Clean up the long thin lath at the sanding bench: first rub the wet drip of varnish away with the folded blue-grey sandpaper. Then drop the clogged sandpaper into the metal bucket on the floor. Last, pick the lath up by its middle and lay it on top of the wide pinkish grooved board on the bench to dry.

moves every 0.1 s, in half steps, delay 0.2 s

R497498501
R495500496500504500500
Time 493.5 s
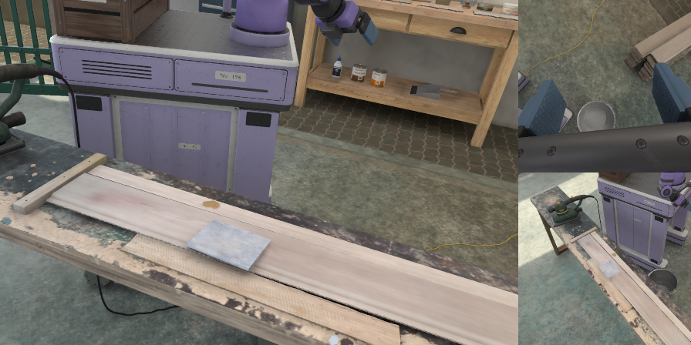C531 R564563526569561539564475427094e523435545

R491502488501508498500
R485504476503516499500
R480508461503524499497
R477512450503530499500
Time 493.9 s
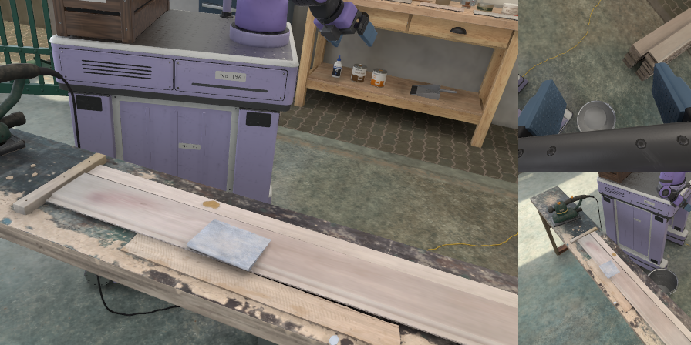C531 R562563523571560535559476423094e522435543

R474514442505536498497
R472516441505538498500
R468516440505538498500
R470514441504536499500
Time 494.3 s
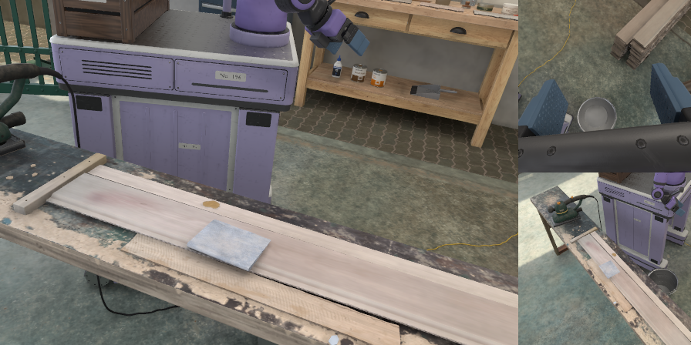C531 R557567511579559518537478410090e519439537

R470516439504536499497
R470516439503538497500
R468516440503538497500
R468514440505538498500
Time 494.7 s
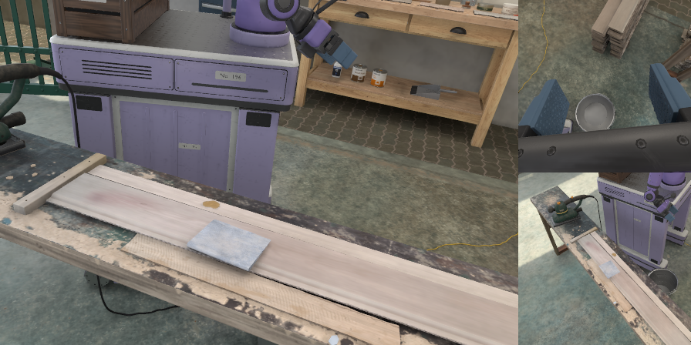C531 R550571497582557498510481402087e516443531

R468514440504538499497
R468514440504536499500
R468516440505536498500
R466516439505538498500
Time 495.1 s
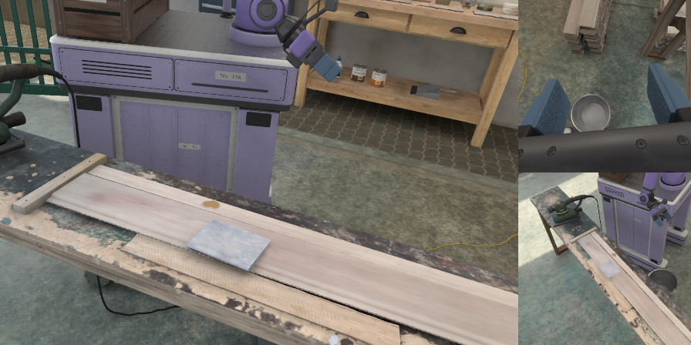C531 R544575483579557477483485403084e514446526

R466514439503538499497e489516482
R465516441503538499500
R465516441505538498500
R465514441505538498500
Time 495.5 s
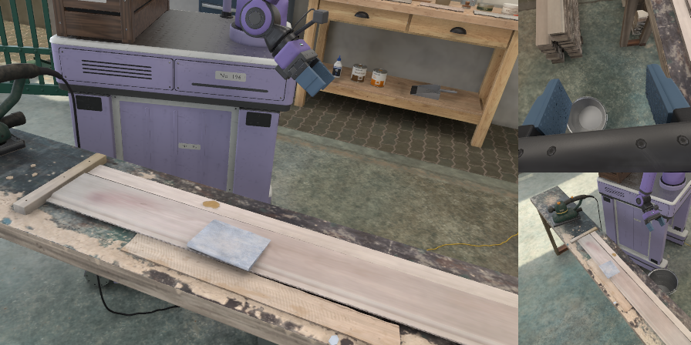C531 R537579470570557458456488411081e513450521

R465514441504536499497
R467514442504536499500
R465516441505538498500
R465516443503538499500
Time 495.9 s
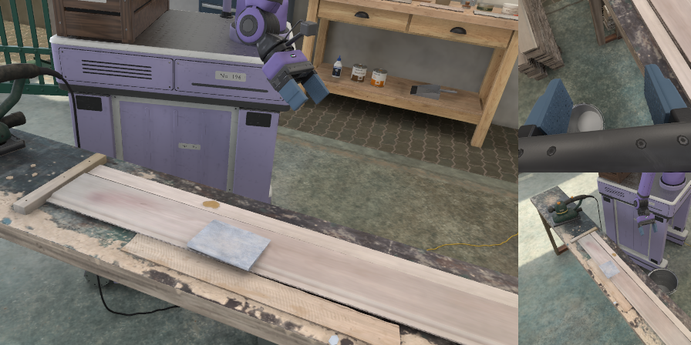C531 R529583456557558442433492426078e513454517

R463516443504538499497
R465516443505538498500
R465516443505536498500
R464516445504536499500
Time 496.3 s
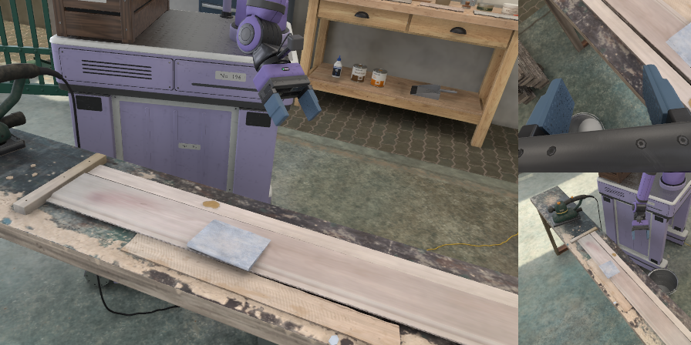C531 R522587443539560430415496448075e515459514

R462514444504538499500e514524484
R465516443504538499500e515526482
R465516443504538499496e522528480
R464516445505538498500e540534482
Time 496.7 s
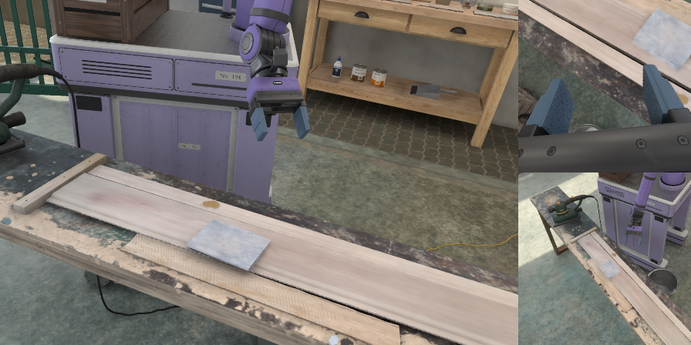C531 R514591431519562424404498474075e518464510

R462518446505538498500e568544481
R463520447505536498500e597558483
R466518446504536499497e605568486
R466516446504538499500e589572487
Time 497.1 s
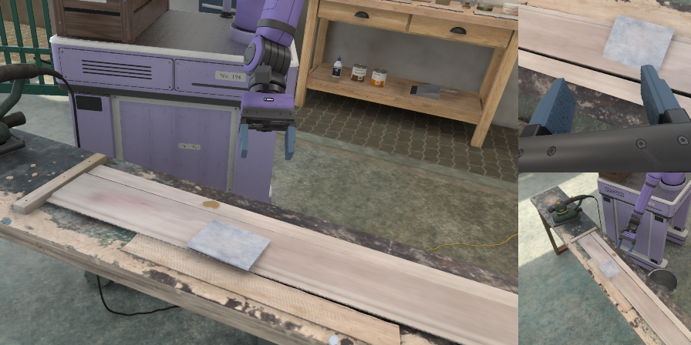C531 R506596418499565424400500501071e531474506

R463514447504538499500e567570485
R465512450504536499500e543562485
R469512455504532499500e523554483
R476510466503524499500
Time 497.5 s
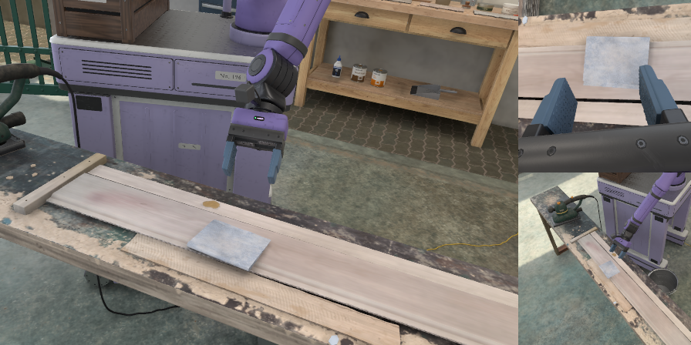C531 R499599406479568430404501529068e544488502

R483506477502516501500
R491502490502510501500
R496498499500504500500
R497496501
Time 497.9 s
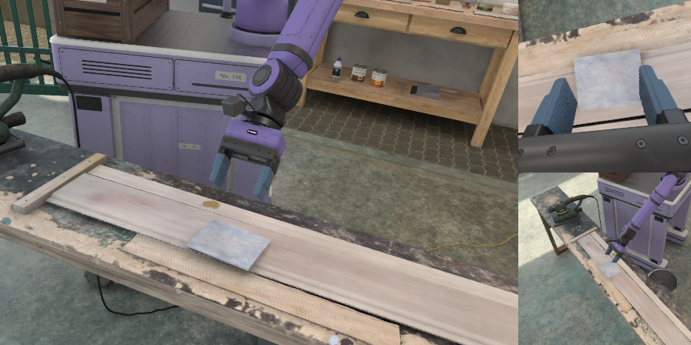C531 R495601401470569435409500542068e545494500

hold
hold
hold
hold
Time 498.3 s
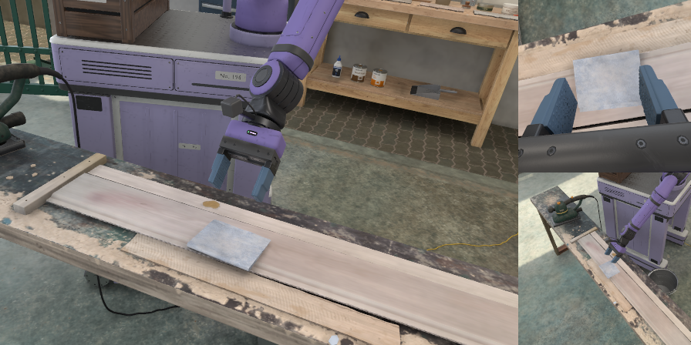C531 R495601401470569434409500542068e545494500

R497496503
hold
hold
R497498501
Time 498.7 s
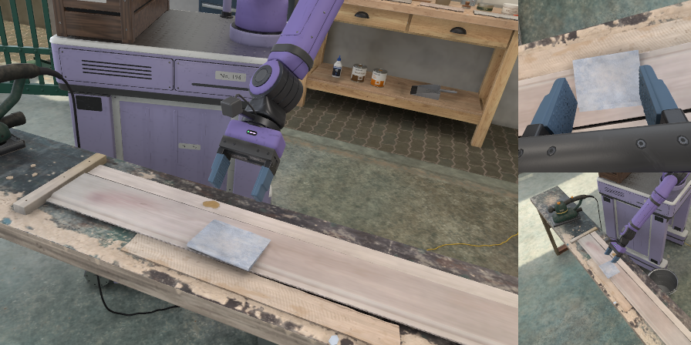C531 R495601401470569434409500542068e545494500

R497510497
R496528492e510538489
R496550486e516562484
R496562482e513576481
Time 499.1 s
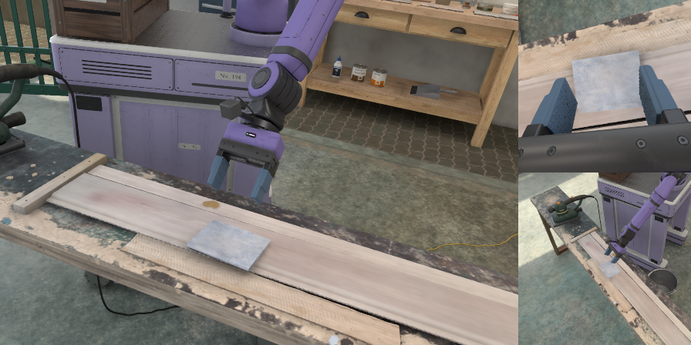C531 R495604400470569434409500542068e546497499

R493566483e510580482
R495560485500502500500e509574486
R496546492e510560491
R497532497e510544495
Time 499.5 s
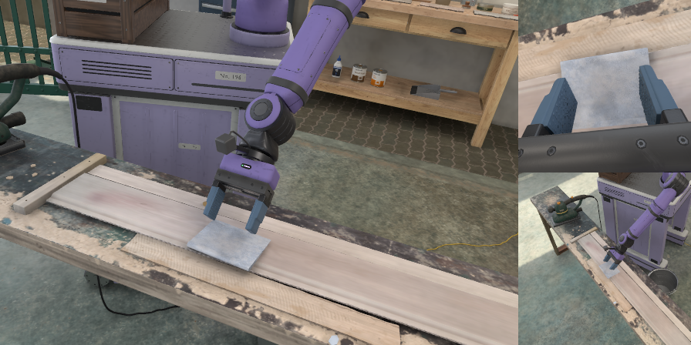C531 R494618396469569435409500542068e548513495

R497522501e509532499
R499522504500500500497e507528498
R499524504e501524496
Re495518496
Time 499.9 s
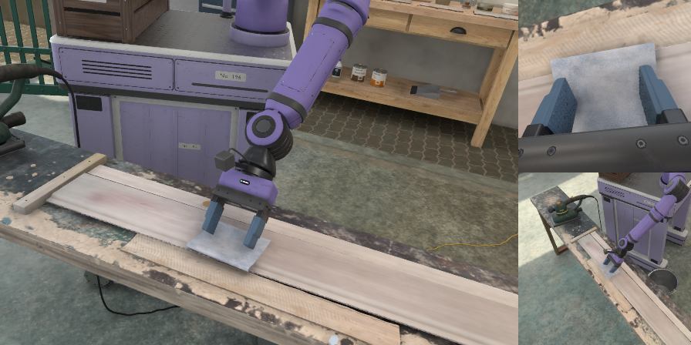C531 R494621395468568434410499543068e551519495

hold
hold
hold
hold
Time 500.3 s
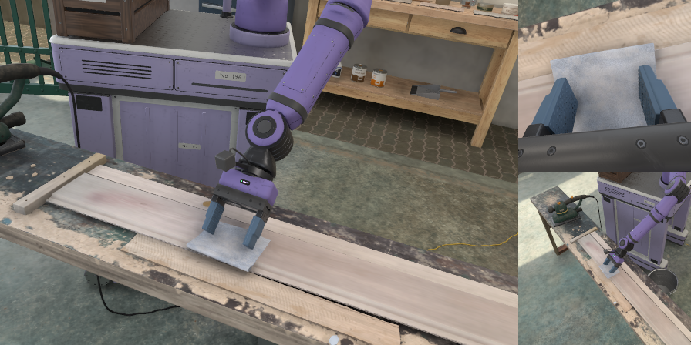C531 R494621395468568434410499543067e551520495

hold
hold
R499518502
R499514502503500499490e497510497
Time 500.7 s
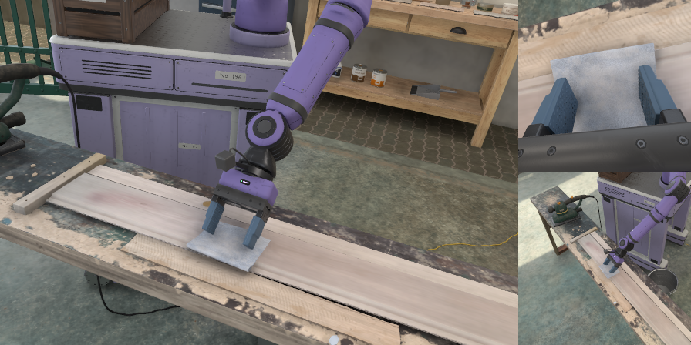C531 R494621395468568434410499543067e551520495

R499510504503500499490e501510498
R499508504501500498490e501508498
R497508503501500498490e499508497
R499508502501500498490e501510498
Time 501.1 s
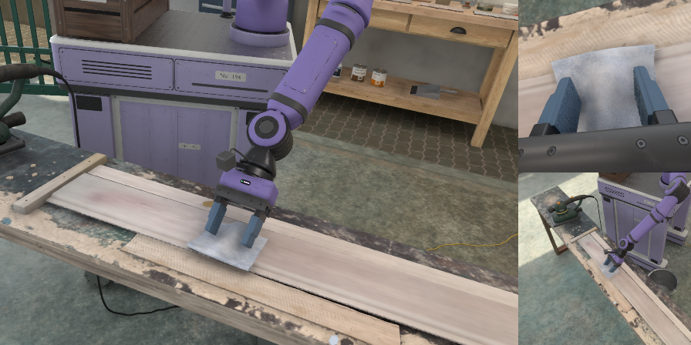C531 R494621395468569435410498543050e552520495

R499508502501500498490e501510498
R499508502501500498490e499506497
R499504504501500498490e496500499
R499500502501498498490
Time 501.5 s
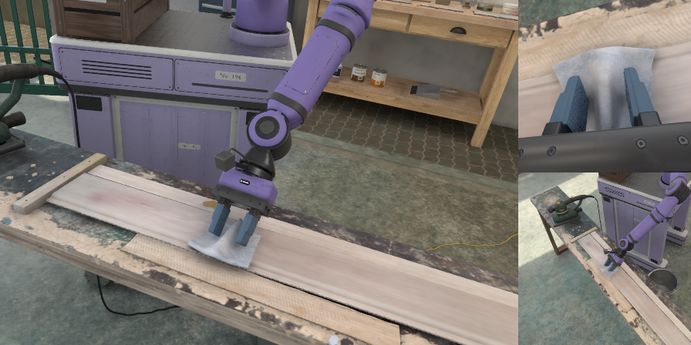C531 R493621395468569435410499543033e552521496

R499500502500498500490
R499500504500500500490
R499500504501500498490
R497500503501500498492
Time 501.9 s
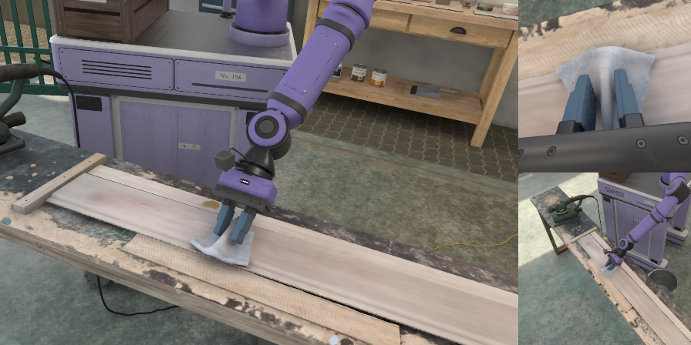C531 R494621395468569435409498542015e552520496

R497500501500500500493
R499494502
R498486506
R499488516501502498500
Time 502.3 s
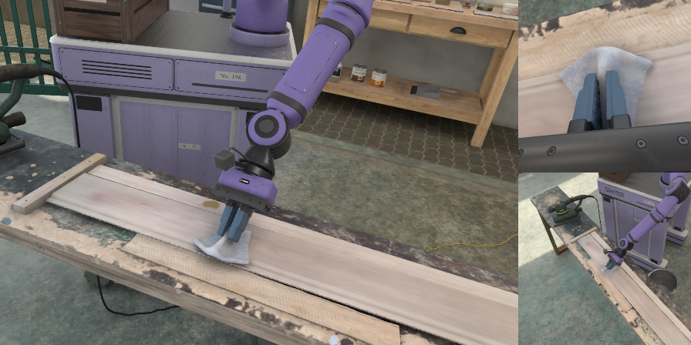C531 R494621395468569435409499542008e552519496

R501494534
R503498552503504499500
R503498565503506497500
R500498572503506497500
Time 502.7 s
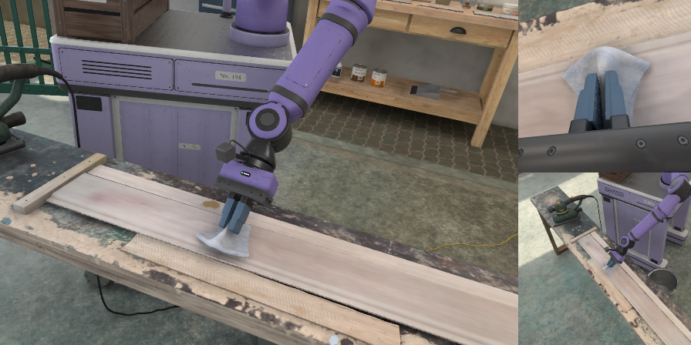C531 R494619401468570436410499544006e557517498

R503502571503506497490
R504508561
R505514546503502499500e536518519
R503520527e526528511
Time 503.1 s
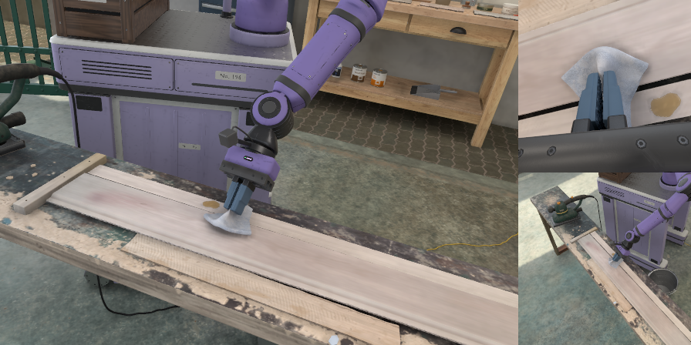C531 R495619414467571438412500547003e564515502

R500520511e513528505
R499516504
hold
R499512502
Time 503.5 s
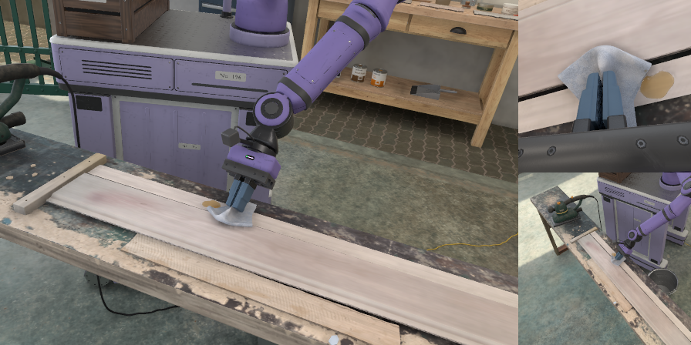C531 R495622419467571438412500548003e570521506

hold
hold
hold
hold
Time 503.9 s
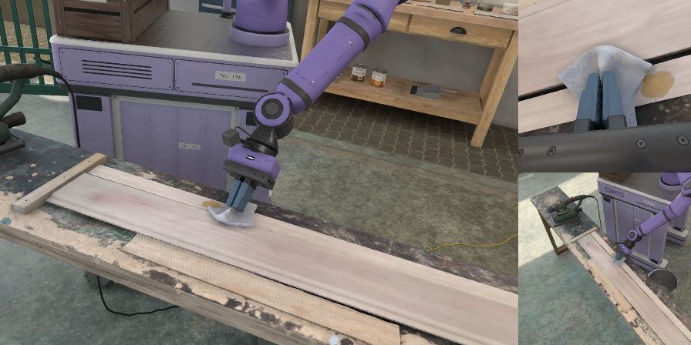C531 R495622419466571438412500548003e571521506

R502502501503486499500
R502494501503472499500
R505494498501466498500
R508496496500464500500
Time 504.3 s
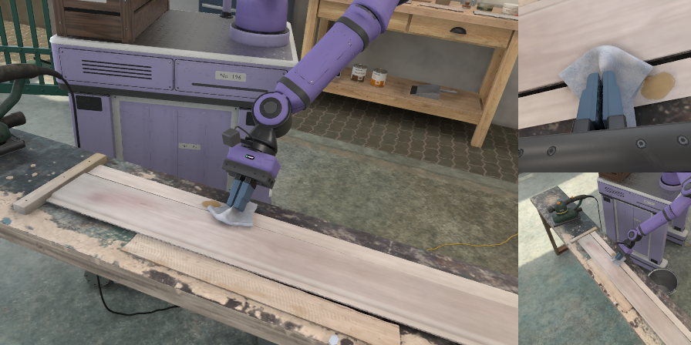C531 R496621419473572436408500539003e571522506

R508500496500466500500
R501502498498468499500e493526491
R478506507498480499500e487526489
R458508517e480522485
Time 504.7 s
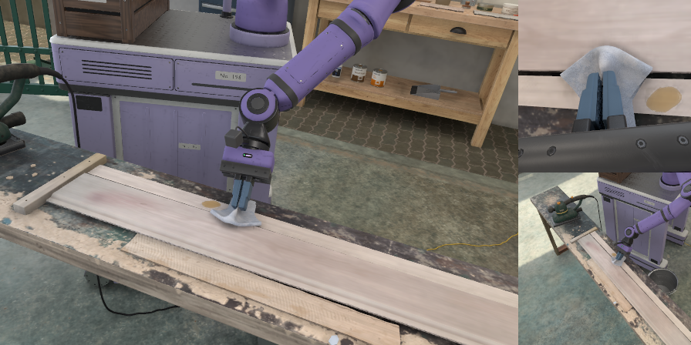C531 R497621418489572431401500515003e570526505

R436506526e471516479
R417504532e462518476
R404504539e451520470
R396506542e444520468
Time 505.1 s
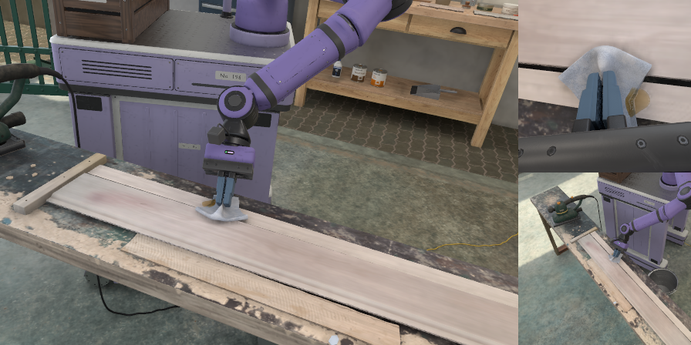C531 R485622423492571430401500511003e565530501

R392506543e435520467
R394506542e433520468
R399506541e434520471
R410504539e437518474
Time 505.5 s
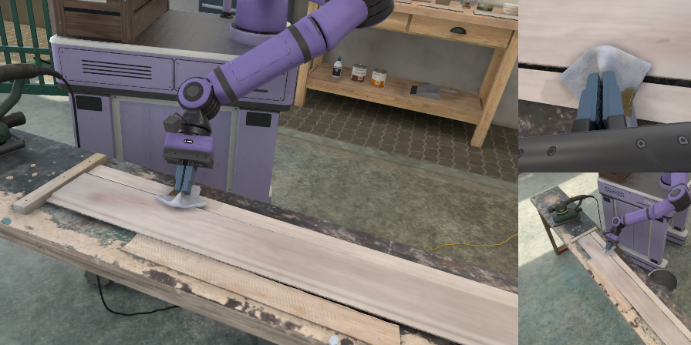C531 R464622431492571430401500511003e552533495

R426502531e448514480
R443498525e458508486
R468486514e479496493
R487472506e494484498
